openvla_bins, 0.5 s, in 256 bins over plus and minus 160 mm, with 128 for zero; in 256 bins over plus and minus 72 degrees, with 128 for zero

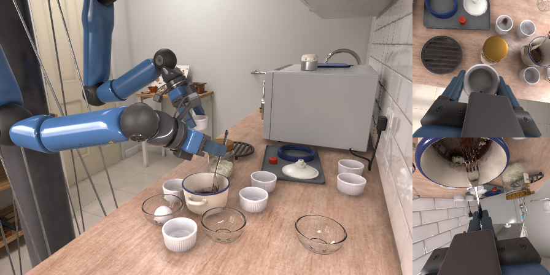R 32 30 703, 74 27 61, -56 -25 79, 9. L -30 -53 926, 46 88 5, -44 28 -85, 71. Base. Camera 391, -2 -95 -31

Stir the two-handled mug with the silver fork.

145 131 116 128 128 128 1 128 128 128 128 128 128 166 127 128 128
